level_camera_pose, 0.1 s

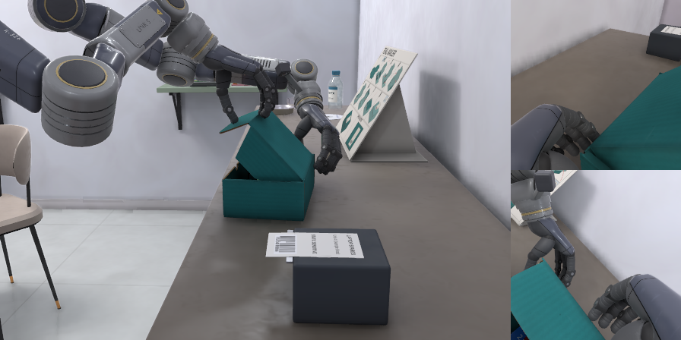R -16 164 1024, 17 98 4, 96 -17 22, 40, tips 15 20 125, 21 74 125, 4 74 126, -13 75 122, -27 77 109. L 101 285 1126, -40 81 -43, -73 0 68, 60, tips 15 -10 124, 21 -85 126, 4 -85 125, -13 -85 122, -28 -87 110. Base. Camera 342, 0 26 97, 100 1 0
R496541506517598504596483522040t500500500i500500500m500500500r500500500l500500500 L525571532460581457427500568060t500500500i500500500m500500500r500500500l500500500 B500500500

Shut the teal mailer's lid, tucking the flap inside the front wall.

R496542505517598503596482523039t499500500i500499500
